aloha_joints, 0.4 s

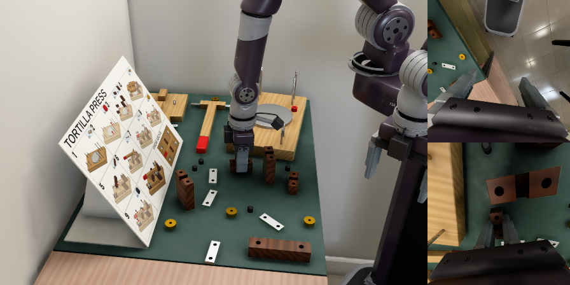R joints 37 37 41 95 0 8 7, 325 -387 883, 0 0 -100, 68 73 0, 21. L joints -31 16 23 110 0 30 31, 351 14 1056, 0 0 -100, 0 100 0, 94. Torso joints 820. Base. Camera 1078 224 1602, -60 -57 -56, -68 73 -1
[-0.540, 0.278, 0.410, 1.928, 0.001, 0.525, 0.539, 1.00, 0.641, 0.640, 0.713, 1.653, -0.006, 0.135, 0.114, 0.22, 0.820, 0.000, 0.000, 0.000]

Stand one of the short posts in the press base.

[-0.540, 0.277, 0.410, 1.929, 0.001, 0.524, 0.539, 1.00, 0.688, 0.401, 0.708, 1.858, 0.003, 0.172, -0.298, 0.00, 0.820, 0.000, 0.000, 0.001]
